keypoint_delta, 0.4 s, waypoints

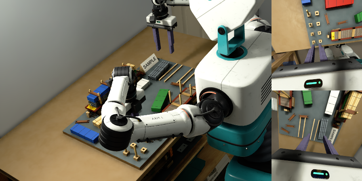R -26 1056 1749, 0 100 0, -84 0 54, 59. L -167 1070 1214, 0 100 1, 62 -1 78, 18. Base. Camera 1203, -9 58 81, 99 15 0

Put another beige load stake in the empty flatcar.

R500500500 L491548485498500497498499497 B500500500
